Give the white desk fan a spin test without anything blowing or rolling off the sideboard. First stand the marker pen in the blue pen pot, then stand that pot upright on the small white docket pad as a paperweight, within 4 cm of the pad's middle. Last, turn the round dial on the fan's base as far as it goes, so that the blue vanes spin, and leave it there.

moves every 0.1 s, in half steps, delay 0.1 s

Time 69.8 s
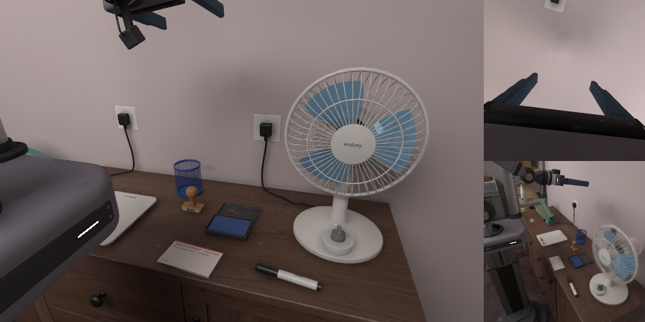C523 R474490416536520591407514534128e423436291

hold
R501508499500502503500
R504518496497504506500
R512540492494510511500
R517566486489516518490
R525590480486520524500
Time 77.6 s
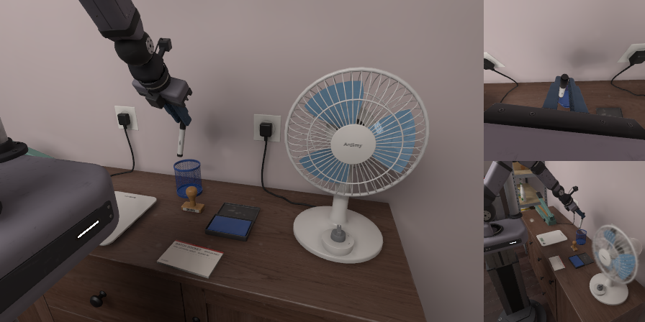C523 R457554448513573567595510471019e436452344

R491504508495482486500
hold
R500500500
hold
R500500500500500500500
hold
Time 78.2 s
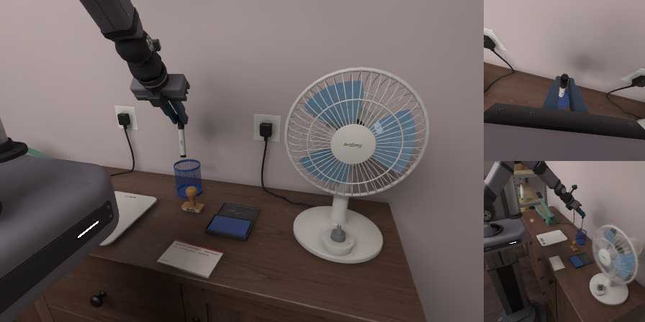C523 R455555450513574566598500482019e435452345

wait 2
R500504500
R503520497
R506540495
R509568495
R509590495
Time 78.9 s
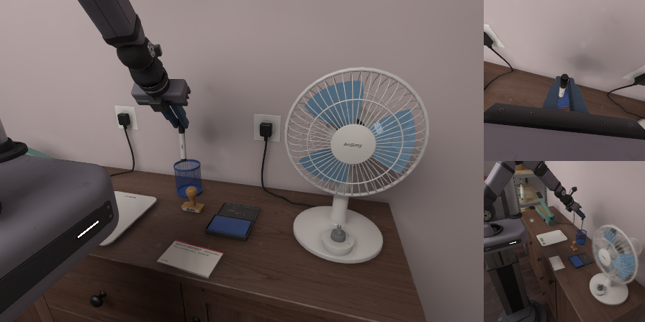C523 R456559449512574566598500482019e436454347

R504596496
R501590499
R500564500
R500538500
R499518499
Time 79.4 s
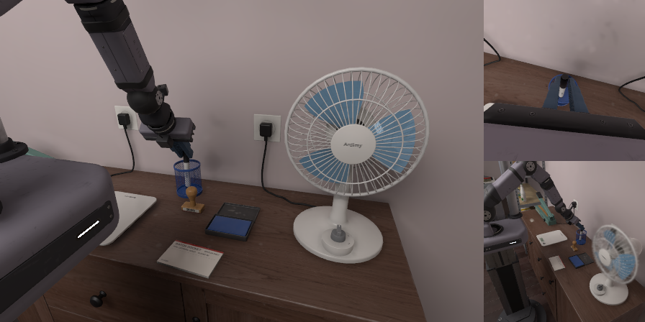C523 R457583448513574566598500482019e439468359

hold
hold
R500500500500500500540
R500500500500500500540
R500500500500500500540
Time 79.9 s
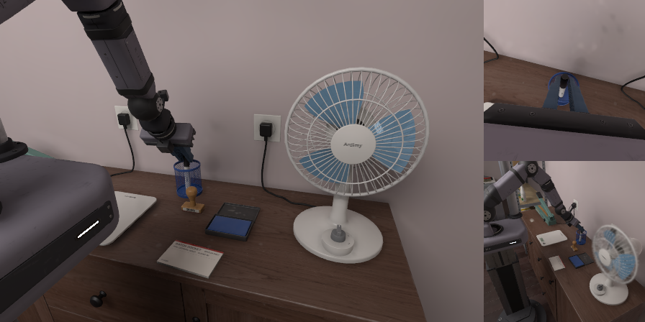C523 R457585448513574566598499482042e439468360

R500498500500500500540
R500498500500500500540
R500500500500500500532
hold
hold
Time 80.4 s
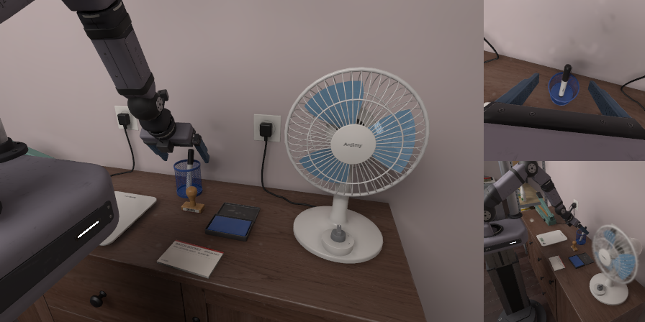C523 R457584448513574566598499482128e439468359

R500502500
R500514503
R501532507503500500481
R504558513507500499500
R507574516511500498484
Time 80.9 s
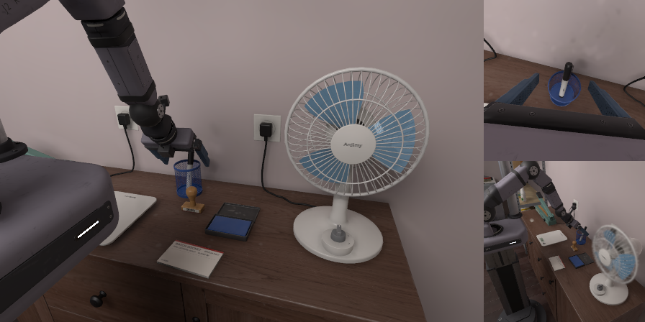C523 R457591450513572568598500482109e440474363

R504564513510500499500
R501542507507500499500
R501518504
hold
hold
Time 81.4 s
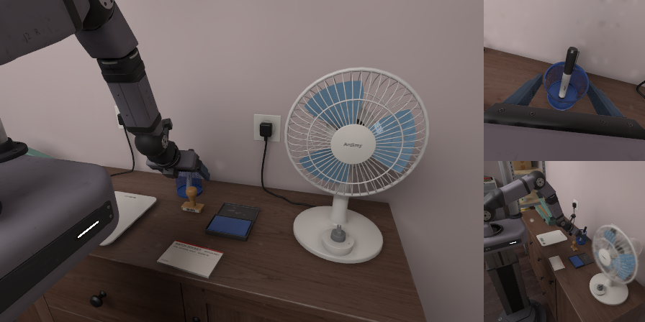C523 R458601452514568572598500482105e441484368

R499502499500500500469
hold
hold
R500500500
hold
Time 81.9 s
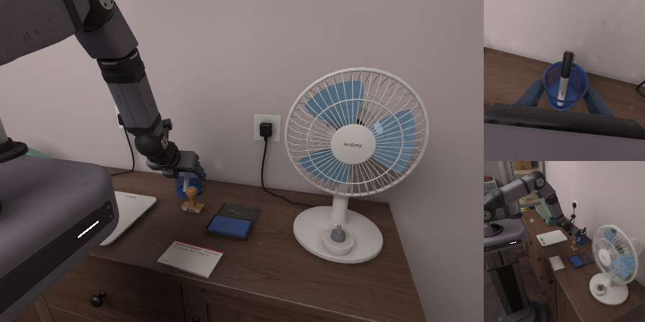C523 R458602452514568572598500482080e441484368

hold
R500486500
R501466499
R506436495500498500500
R512414486500494500500
R518400467500490500500
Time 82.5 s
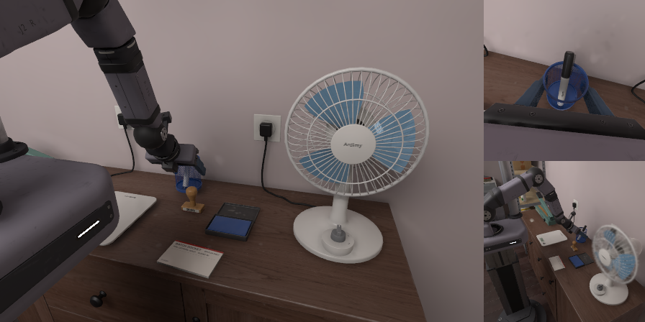C523 R458592451513568572599499483080e441474363

R523404440500486500500
R521428412500482500500
R518456390500480500500
R514484377500476500500
R513506373500474500500
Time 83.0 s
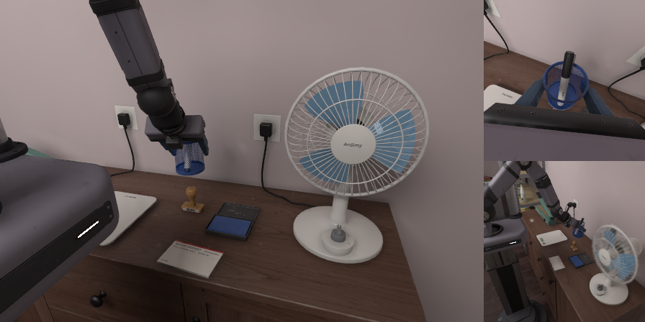C523 R463573432503568573600499496080e447457347

R510526373500472500500
R507540376499472501500
R508552377499474501500
R510560381500476500500
R509566390499478499500
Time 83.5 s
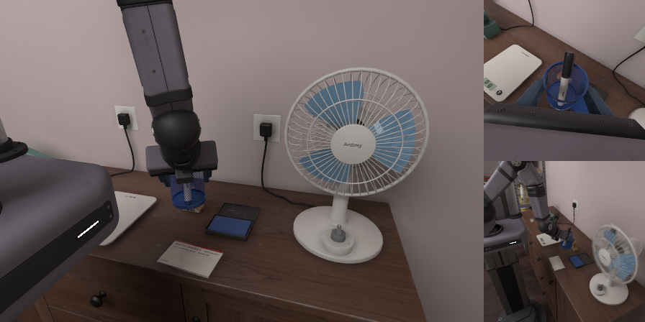C523 R466582395483568572597499523080e470460333

R509566404497480500500
R505564432497486500500
R503558465
R499544487
R500526497
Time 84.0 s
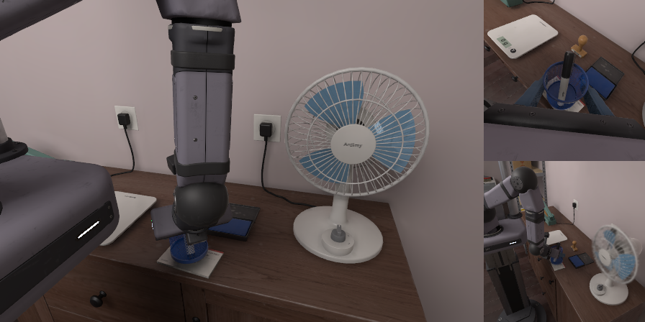C523 R467598376474568569593500536080e486474328

R500510500
R501506499499500499500
hold
hold
R501508499499500499540
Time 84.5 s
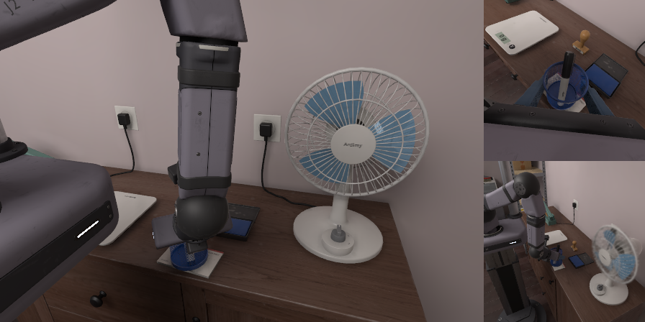C523 R467600376474568569594500535080e486475328

R501508499499500499540
R501502501500500500528
hold
hold
hold
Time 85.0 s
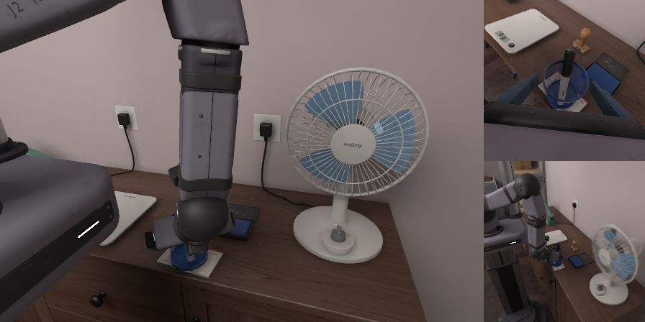C523 R467600376474568568593500536125e486475328

hold
R503496492
R508490476499498499500
R517484454499496499500
R527480439497490500500
R540488438494482500500
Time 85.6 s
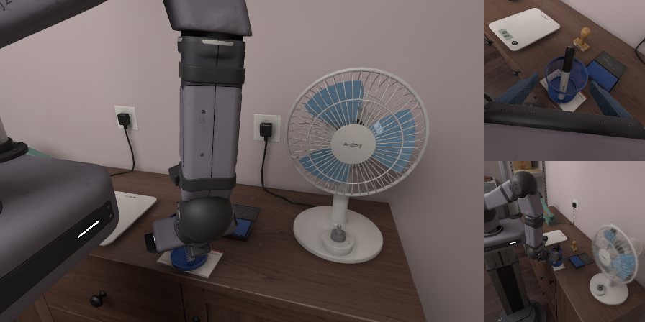C523 R470598369473569567593500538125e488472319

R557498447493476498500
R583504469496482501500
R604500491501492504476
R613494504505500506500
R616488512508508506460
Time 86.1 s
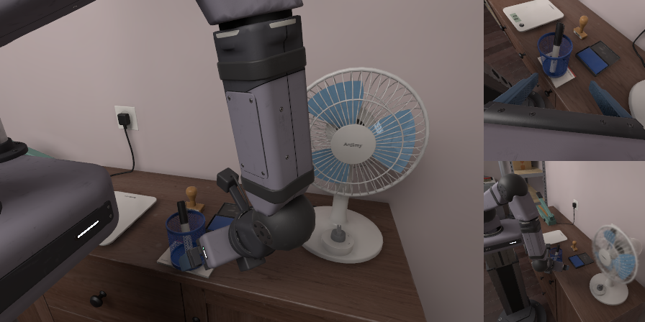C523 R488597360463570561587502550121e491474312

R620486517506512503478
R621488518504512499476
R621492521502512496500
R622496520500514494500
R617498519500514494500
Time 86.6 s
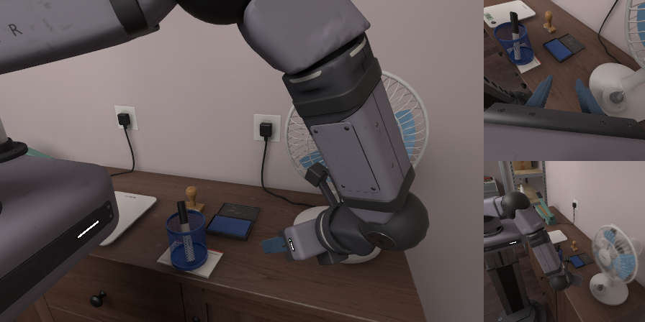C523 R520594364467566567590502543056e497487309

R613500518502512496500
R600504516502512496500
R589508513500512497500
R568510508499512499500
R544510506499510499500
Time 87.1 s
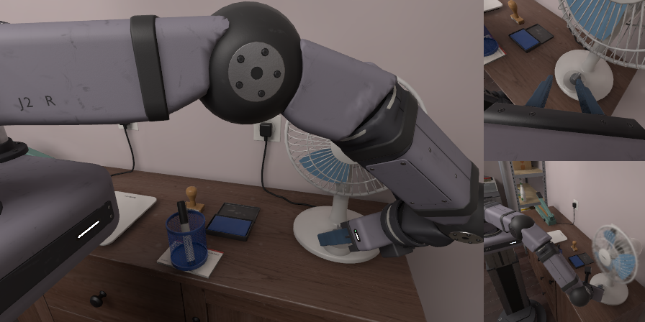C523 R550595368476568570595500532056e501511309

R527504505499508499500
hold
hold
R501502501501500499496
R498504510
